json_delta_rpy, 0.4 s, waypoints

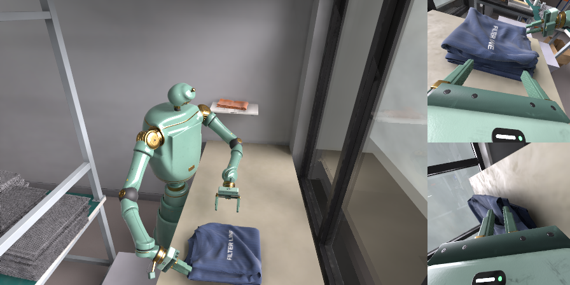R 554 -532 880, 77 36 -52, -48 -21 -85, 20. L 515 -150 920, 43 -81 -41, -88 -47 0, 105. Base. Camera 1044 -1052 1877, -50 73 -47, 82 57 1

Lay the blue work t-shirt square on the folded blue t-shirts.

{"right": {"position": {"x": 3.4, "y": 2.4, "z": 3.9}, "rotation": {"roll": 0.0, "pitch": -0.1, "yaw": 0.0}}, "left": {"position": {"x": 0.2, "y": 0.1, "z": -0.1}}, "base": {"forward": 0.1, "left": 0.0, "turn_left": 0.0}}
